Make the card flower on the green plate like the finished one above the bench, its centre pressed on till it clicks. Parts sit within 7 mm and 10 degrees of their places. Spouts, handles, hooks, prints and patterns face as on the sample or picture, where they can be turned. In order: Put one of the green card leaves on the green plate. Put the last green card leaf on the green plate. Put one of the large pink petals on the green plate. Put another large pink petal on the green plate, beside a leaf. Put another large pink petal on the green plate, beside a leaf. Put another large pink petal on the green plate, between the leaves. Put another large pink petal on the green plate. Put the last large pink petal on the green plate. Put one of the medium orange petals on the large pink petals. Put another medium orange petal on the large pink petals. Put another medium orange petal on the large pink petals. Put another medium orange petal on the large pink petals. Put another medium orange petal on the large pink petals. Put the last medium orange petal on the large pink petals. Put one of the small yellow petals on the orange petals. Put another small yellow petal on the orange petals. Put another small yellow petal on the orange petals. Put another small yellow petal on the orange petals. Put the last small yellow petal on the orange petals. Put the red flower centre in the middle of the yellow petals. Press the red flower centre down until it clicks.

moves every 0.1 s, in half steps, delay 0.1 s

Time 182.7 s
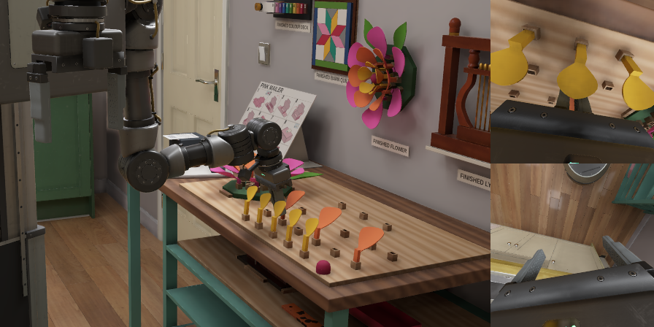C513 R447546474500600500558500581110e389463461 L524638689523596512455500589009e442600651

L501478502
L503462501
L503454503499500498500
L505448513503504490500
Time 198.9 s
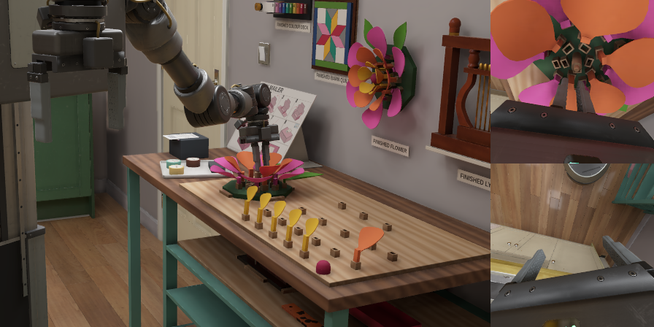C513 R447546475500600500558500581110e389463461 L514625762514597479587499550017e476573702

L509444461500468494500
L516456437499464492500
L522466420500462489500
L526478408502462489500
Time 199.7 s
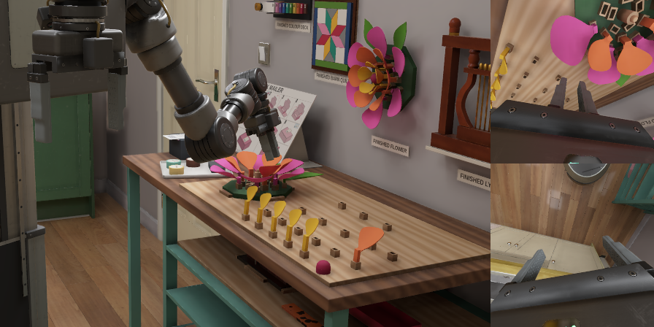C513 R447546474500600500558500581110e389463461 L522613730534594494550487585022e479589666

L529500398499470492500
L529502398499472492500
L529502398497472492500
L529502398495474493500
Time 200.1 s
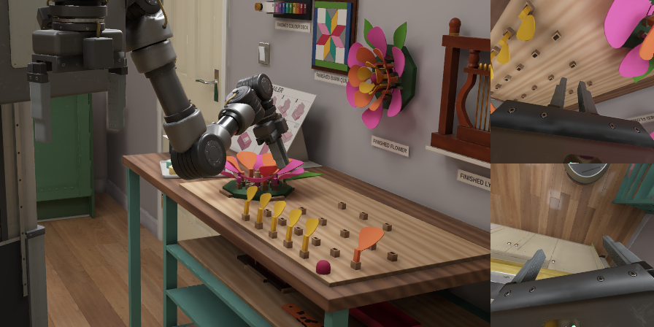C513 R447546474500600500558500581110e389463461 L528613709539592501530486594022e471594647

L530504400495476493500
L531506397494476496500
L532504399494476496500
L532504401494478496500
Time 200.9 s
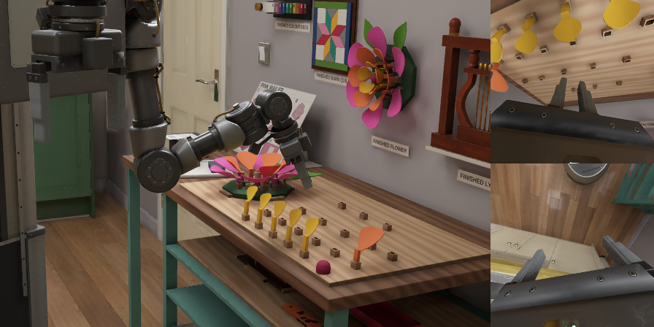C513 R447546474500600500558500581110e389463461 L541615667542590508498492600022e449599651

L534512400492482503500
L534512400494484506500
L534514400494484506500
L534516400493484509500
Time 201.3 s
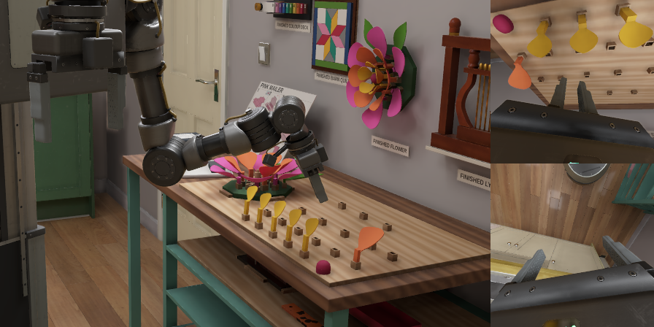C513 R447546475500600500558500581110e389463461 L548617646538592509486496599022e458597661

L533518403493482511500
L535522402492480513500
L533528409493480515500
L530536419491478516500
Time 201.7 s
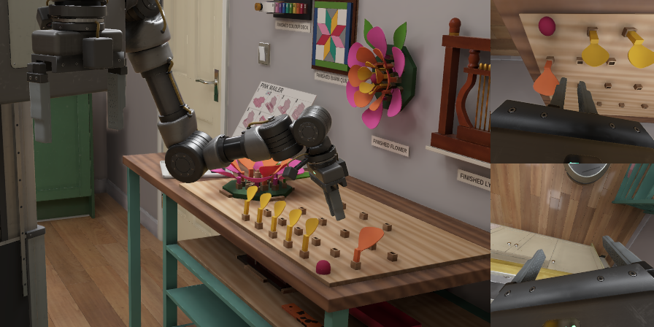C513 R447546474500600500558500581110e389463461 L555622626528595509473499596022e473593654

L526540435492478513500
L519540457493480511500
L513536476495482508500
L508528493496486506500
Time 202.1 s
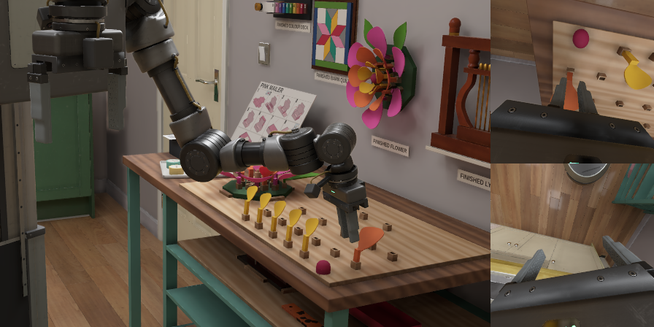C513 R447546474500600500558500581110e389463461 L559631616518598508459500591022e480590644

L504520499
L501510502500498500500
hold
L500500500500500500500
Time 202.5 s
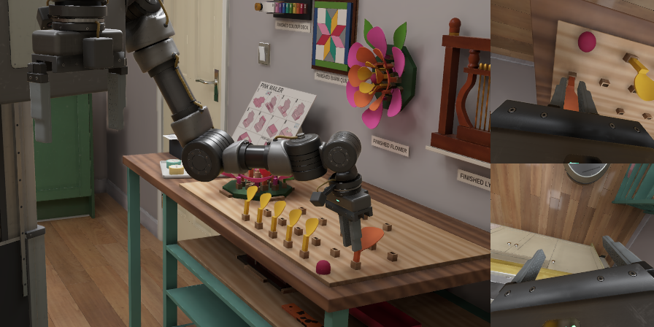C513 R447546474500600500558500581110e389463461 L559633616517598508455500590022e480590643

L500500500
hold
hold
L500508500
L503516501
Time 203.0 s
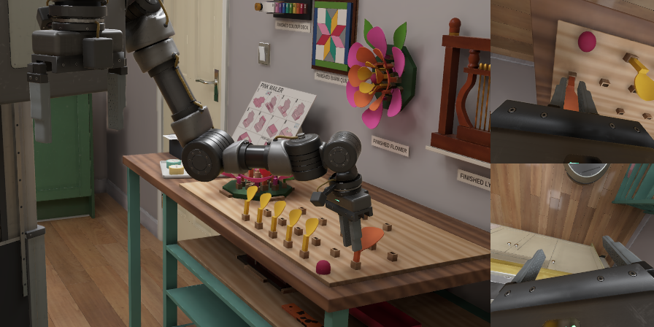C513 R447546474500600500558500581110e389463461 L560634616517598508455500590022e480590643

L503520501
L504516501500500500496
L503510501
L503506501
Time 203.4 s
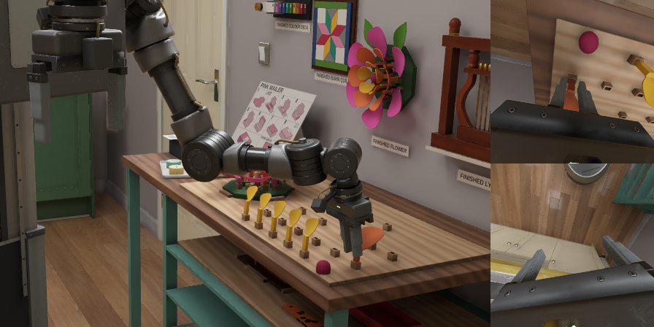C513 R447546474500600500558500581110e389463461 L560637616517598508455500590020e480590642

L500502500500500500496
L500500500500500500496
L500498500500500500496
L500500500500500500496
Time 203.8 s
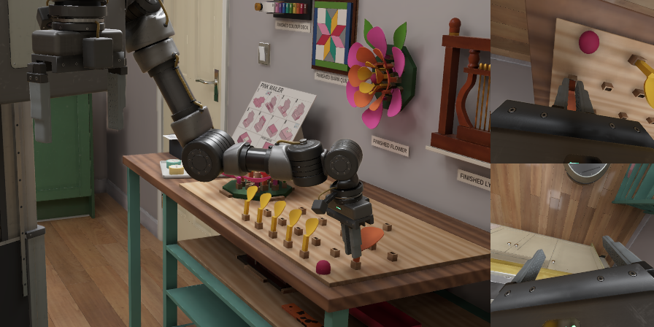C513 R447546474500600500558500581110e389463461 L560638616517598508455500590013e480590642

hold
hold
L500500500500500500497
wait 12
L501490502
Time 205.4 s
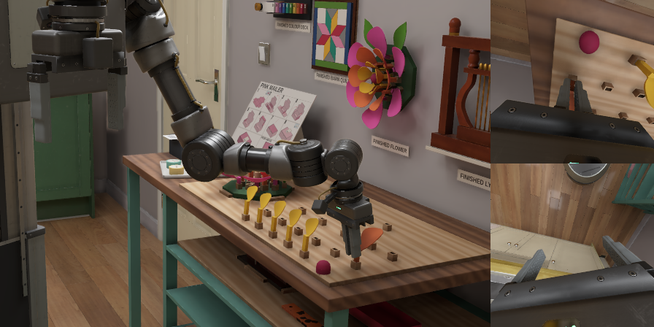C513 R447546474500600500558500581110e389463461 L560638616517598508455500590010e480590642

L501478502
L503462501
L503454501501502497500
L503456508504512492500
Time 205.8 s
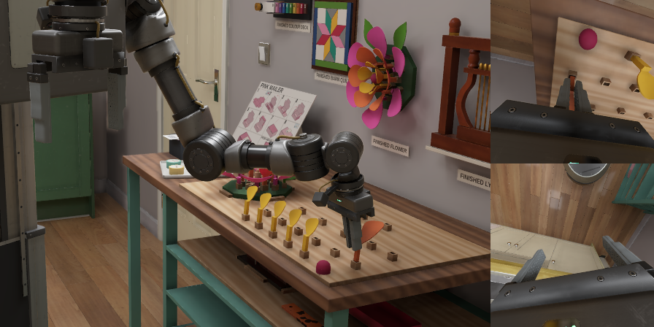C513 R447546474500600500558500581110e389463461 L561631616517598508456500590010e481589643

L500466519506524487500
L498470537505532485500
L495474551505536483500
L490476567505536483500
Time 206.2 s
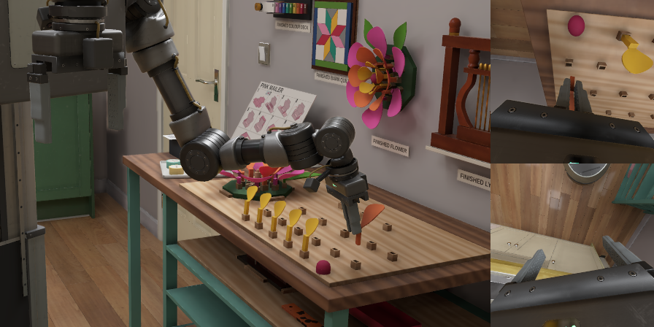C513 R447546474500600500558500581110e389463461 L561624622529595507475500597010e476592649

L488478579503536486500
L487480594502536489500
L484482602501536491500
L482484609502534493500
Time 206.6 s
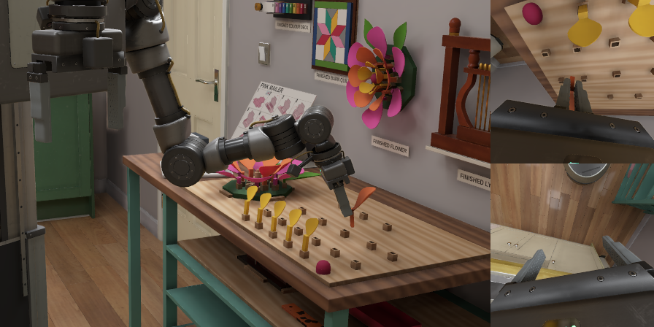C513 R447546475500600500558500581110e389463461 L558620641538592499501500600010e464596647

L481488611502532495500
L482490611502530499500
L482492611503530501500
L484494610503528503500
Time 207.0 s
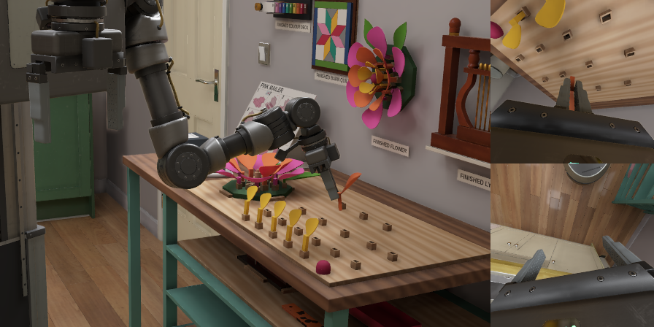C513 R447546474500600500558500581110e389463461 L554618664539592491524499597010e469593632

L487494611504528505500
L489490612505528507500
L490490614505528509500
L490490614507528508500
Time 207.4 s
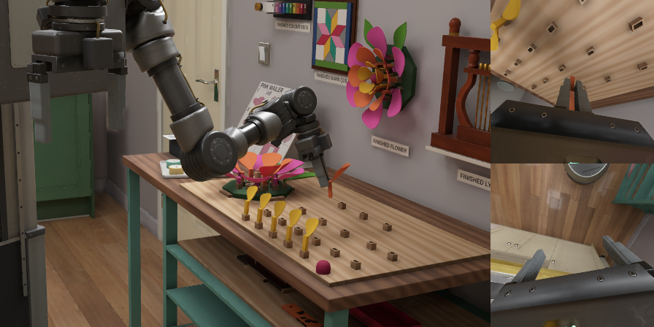C513 R447546474500600500558500581110e389463461 L551616687533593486543498590010e483588640

L489490617508528510500
L488492615510528511500
L486492615513530512500
L484490614512532510500
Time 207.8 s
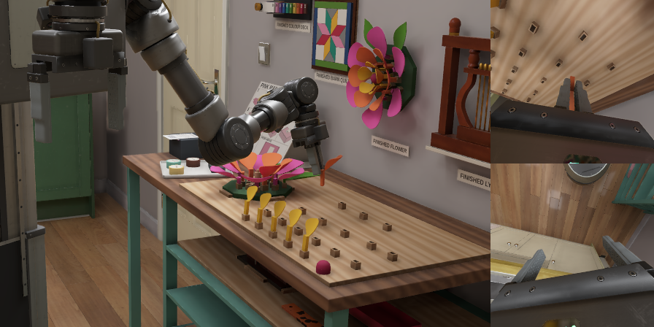C513 R447546474500600500558500581110e389463461 L549615711523596487561496579010e490583661

L481488611512534510500
L478488604514534510500
L473488595513536508500
L467486586511538507500
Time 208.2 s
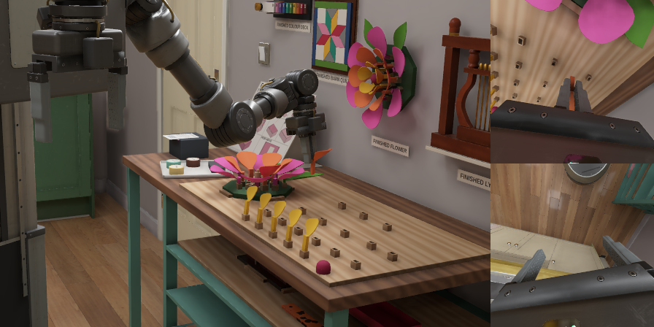C513 R447546475500600500558500581110e389463461 L544613733513599491579495561010e491577680

L464486577508538505500
L459486568508538505500
L455488557508538504500
L452488549505540502500
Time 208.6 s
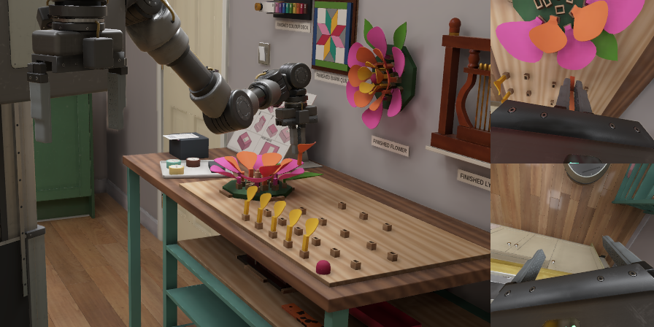C513 R447546475500600500558500581110e389463461 L536610747508599493593495536010e488572691

L450490544501540504500
L450492537501540502500
L448494532499540503500
L448500527499540503500e477502519
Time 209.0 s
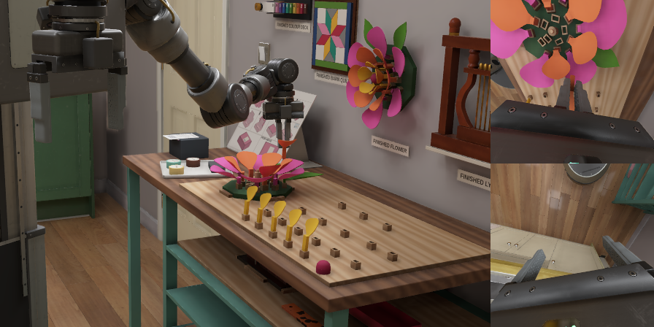C513 R447546474500600500558500581110e389463461 L526609755504600492600496508010e486570697

L449504525497540503500e466512517
L450510520495538504500e460516514
L450516516493540505500e464512517
L455524512491540505500e470504517
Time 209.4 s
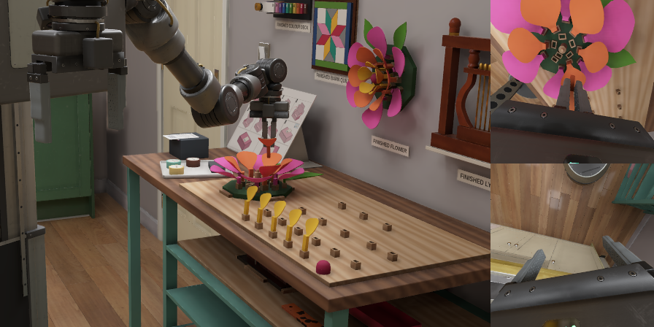C513 R447546474500600500558500581110e389463461 L515610759499599488598499480010e479572701

L459532510491538505500
L465544508489538506500
L472552506489536506500
L480552503489530506500
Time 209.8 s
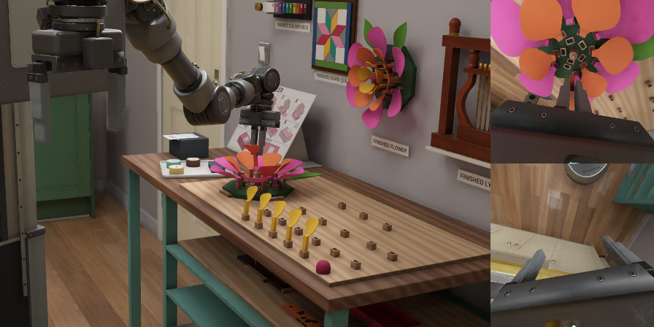C513 R447546474500600500558500581110e389463461 L508619761491598482589500455010e475571705

L487550500491522505500e491480527
L494538500495514504500e496480523
L497524499497508503500e497486516
L499512498e498494507
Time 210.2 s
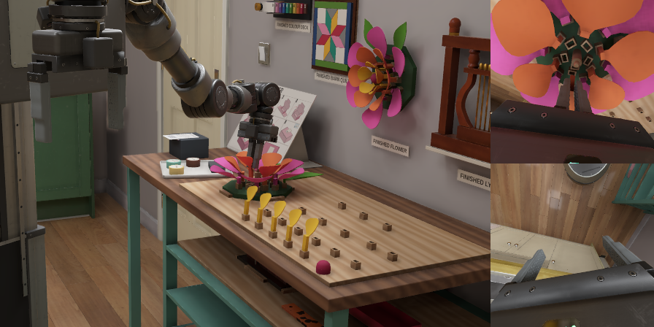C513 R447546475500600500558500581110e389463461 L506627761485596478583500444010e473567709

Le499498503
hold
hold
hold
L498506501492500503500
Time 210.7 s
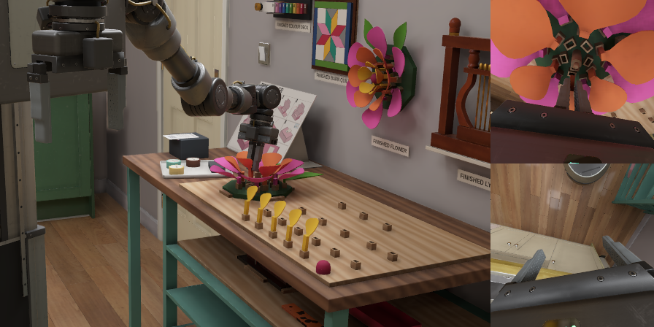C513 R447546474500600500558500581110e389463461 L506628761485596478583500444010e473567710

L497512499488498507500e505454538
L497520499e504452541
L497526499496500501500
L499526498
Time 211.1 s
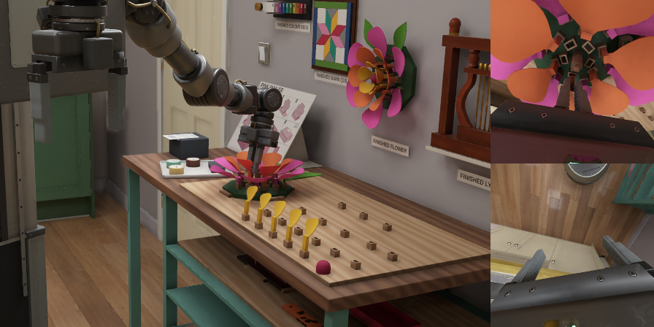C513 R447546475500600500558500581110e389463461 L505631761482594473583500445010e474559717

L500520500500500500500
L500514500
L500508500
hold
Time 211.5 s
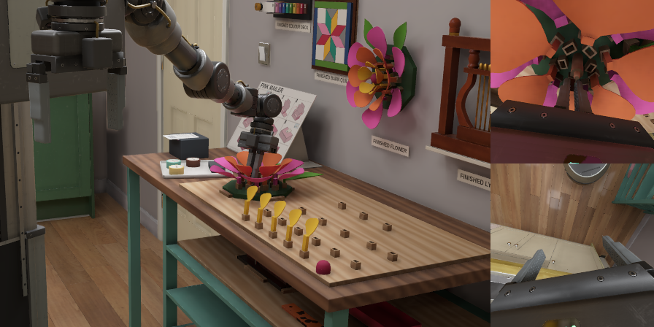C513 R447546474500600500558500581110e389463461 L505634761482594472583500445010e474557718

hold
hold
hold
L500502500500500500507
hold
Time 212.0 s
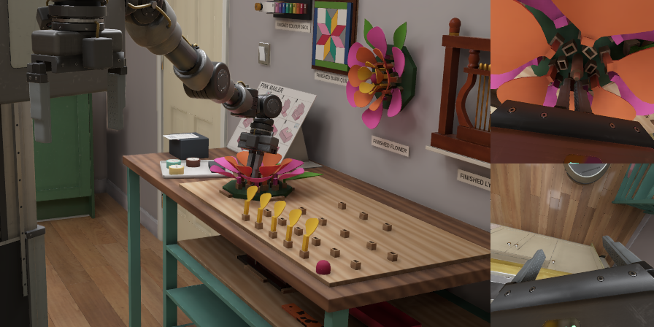C513 R447546474500600500558500581110e389463461 L505634761482594472583500445010e474557718

hold
hold
hold
hold
L504482505e501488508
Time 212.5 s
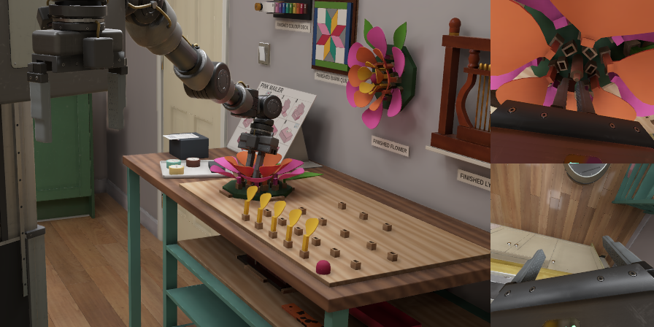C513 R447546474500600500558500581110e389463461 L505635761482594472583500445017e474557718

L508464510500498500500e501476515
L512446517502490499500e503466520
L518438515504482499505e504472516
L530430513503472497500
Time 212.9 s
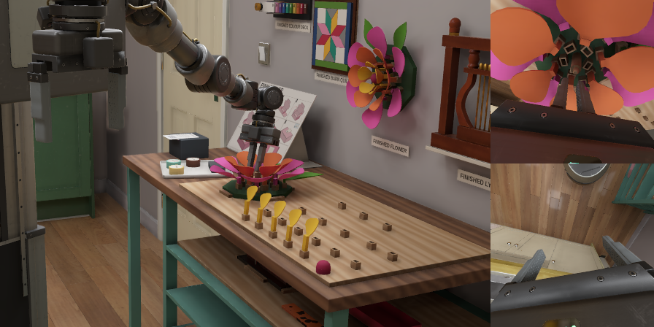C513 R447546475500600500558500581110e389463461 L508625763484595472587500450017e475552721

L538432505503464497500
L545442494501460497500
L547460483502460499500
L547476472499460498500
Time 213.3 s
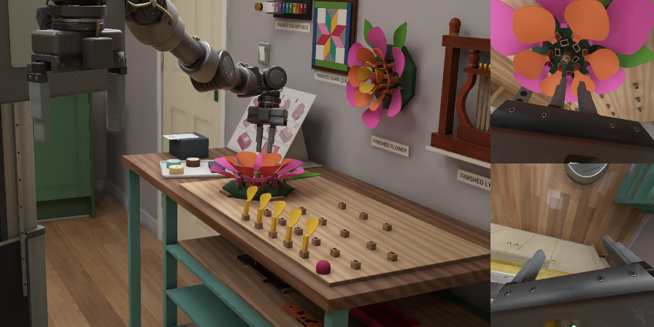C513 R447546474500600500558500581110e389463461 L517613763493596471597499475022e479552718

L549488465499460498500
L548496457497460499500
L546502451497462499500
L546508445497460499500
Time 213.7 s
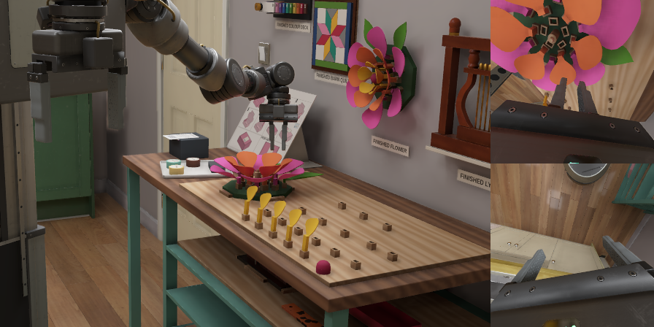C513 R447546475500600500558500581110e389463461 L527612755503595470600498503022e486558709

L544510439499460498500
L542512434499460496500
L539514431497462497500
L536514428497462497500
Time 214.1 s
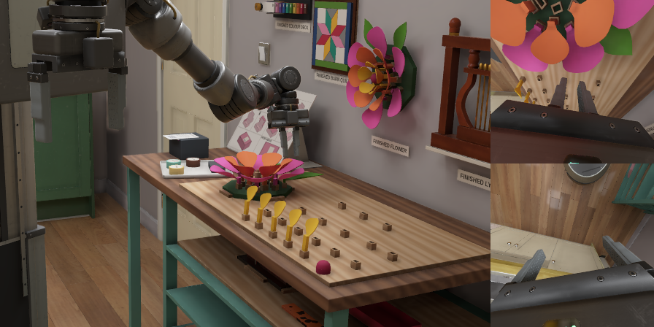C513 R447546474500600500558500581110e389463461 L536614742513595471595496531022e492567693

L532512423497460497500
L527510420497460497500
L525510417497460497500
L522508413497460497500
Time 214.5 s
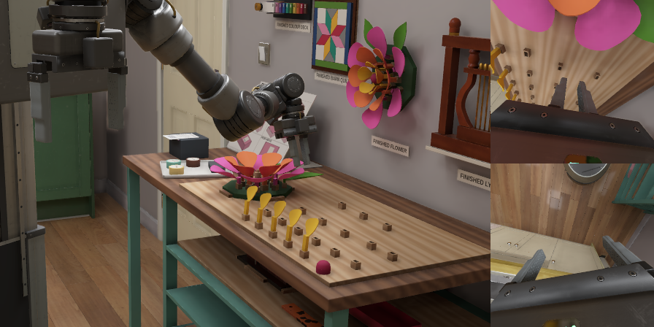C513 R447546475500600500558500581110e389463461 L542616725523594475582495557022e496575673

L517506411498462494500
L514502408498462494500
L511502407497462497500
L510500403497460497500
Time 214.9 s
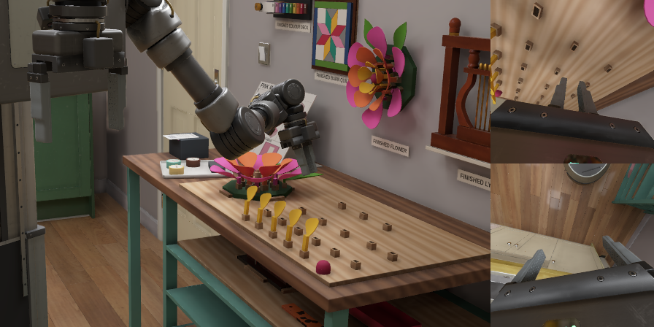C513 R447546474500600500558500581110e389463461 L545617707532593481563494578022e494581651

L506500400499460496500
L504498399498460494500
L499498398498460494500
L497498397499462496500
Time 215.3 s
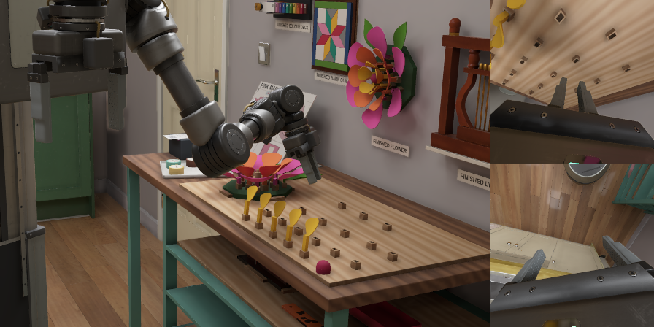C513 R447546474500600500558500581110e389463461 L546616686539592491537493593022e483587631

L495498398499462498500
L492498395499462496500
L489498393499462496500
L486500390497464499500e409534567
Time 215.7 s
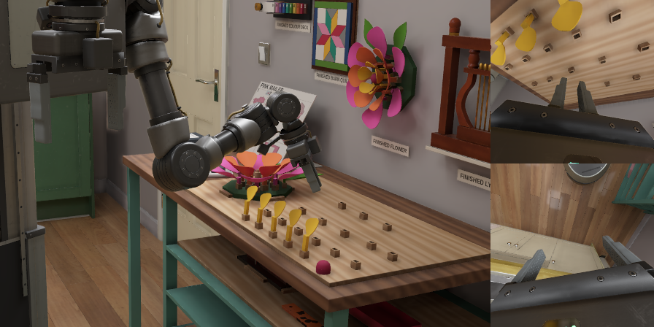C513 R447546474500600500558500581110e389463461 L544616664542591502511492599022e459596631

L482504392496466501500e440522581
L476510392494466502500e468510569
L470516398494468506500e487504547
L467526414491470512500
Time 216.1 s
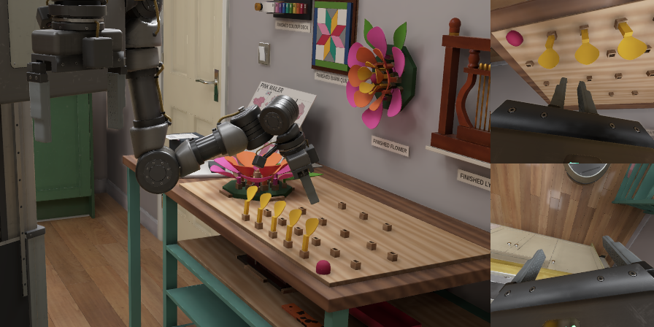C513 R447546475500600500558500581110e389463461 L539617641539592510486495599022e451599646

L467536433490472519500
L474542458488472521500
L480544475487472522500
L488540490488474521500
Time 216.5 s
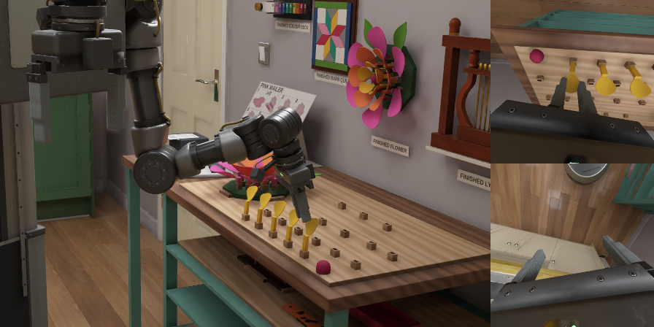C513 R447546474500600500558500581110e389463461 L533625631524597509467500594022e452599643

L495534498492478518500
L500524500495484510500
L501516502498490505500
L499508503499496503500
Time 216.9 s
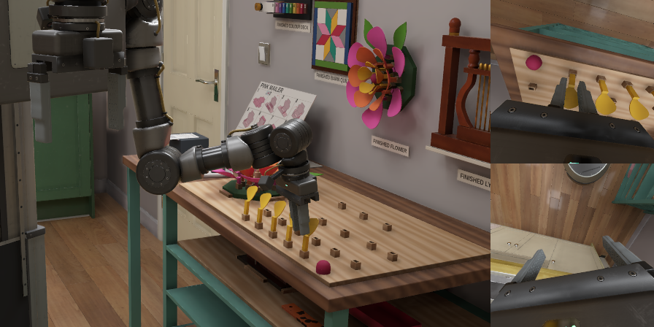C513 R447546474500600500558500581110e389463461 L533631630514599507455500589022e453599641

hold
hold
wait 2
L503508501
L503514501
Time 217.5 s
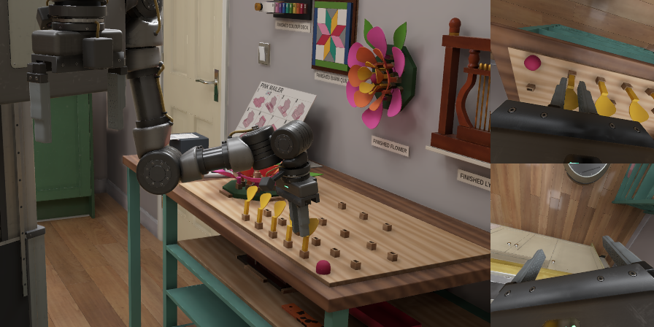C513 R447546474500600500558500581110e389463461 L533631630514599507455500589022e454599641

L501516502
L501514502500502500496
L501510502
L503504501500500500500
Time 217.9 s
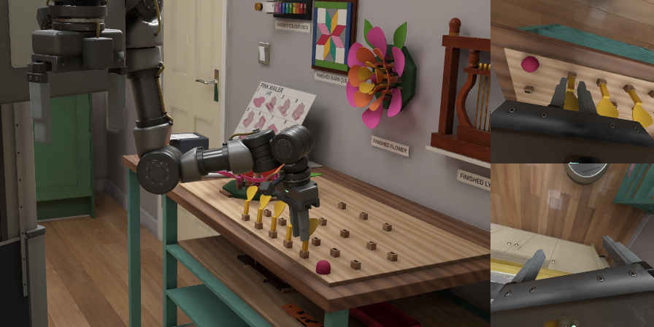C513 R447546474500600500558500581110e389463461 L533635631514599507456500590018e453599643

L500500500500500500496
L500500500
L500500500500500500496
hold
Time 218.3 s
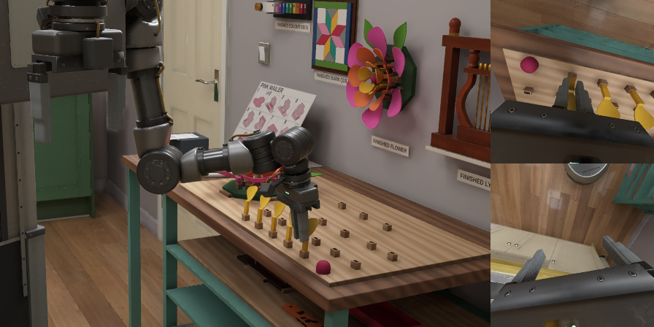C513 R447546474500600500558500581110e389463461 L533635631514599507456500590013e453599643

hold
hold
L500500500500500500497
hold
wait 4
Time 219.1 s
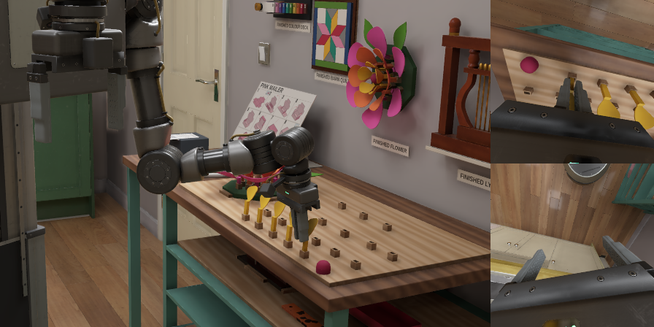C513 R447546474500600500558500581110e389463461 L533635631514599507456500590009e453599643

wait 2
Le499500515
Le499500528
Le501500532
Le503500531
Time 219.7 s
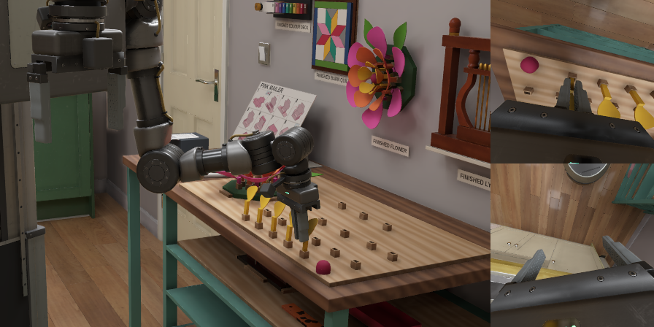C513 R447546474500600500558500581110e389463461 L533635631514599507456500590009e453599647

Le504500528
L500492500
L501484502
L503472501
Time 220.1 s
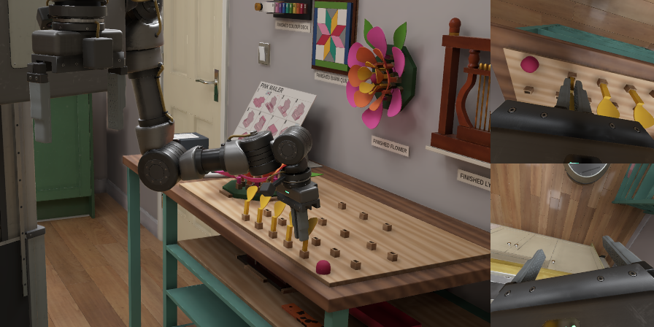C513 R447546474500600500558500581110e389463461 L533633631514599507456500590009e454599650

L503462501
L506460506504508492500
L510466511508518482500
L513468525508526476500
